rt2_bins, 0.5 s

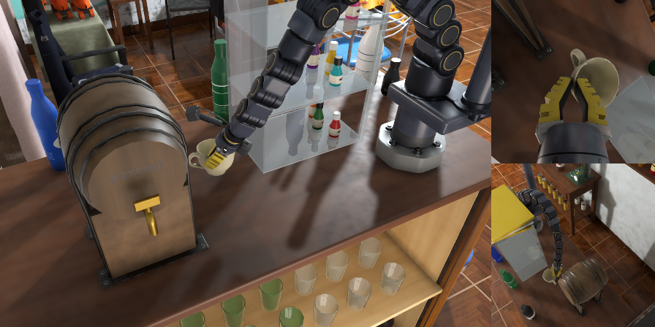R 495 -91 95, 33 -44 -84, -65 -75 13, 0. Camera 740 589 688, -33 -69 -65, -90 44 -1

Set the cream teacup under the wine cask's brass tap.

0 113 178 128 128 128 128 255
